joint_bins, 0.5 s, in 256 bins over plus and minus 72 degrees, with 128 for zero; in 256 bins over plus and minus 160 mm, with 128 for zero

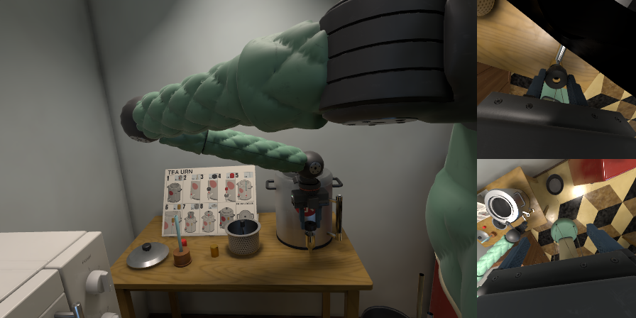R joints 119 29 -92 101 -63 96 -106, 687 1 705, 0 0 -100, 0 -100 0, 110. L joints 78 66 -108 124 68 -69 81, 563 327 143, 0 0 -100, 30 -96 0, 40. Torso joints 802. Base. Camera -262 317 595, 93 27 -25, 26 -96 -8

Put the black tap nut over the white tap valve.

128 128 128 128 128 128 128 255 126 127 128 127 126 129 128 1 128 128 128 128
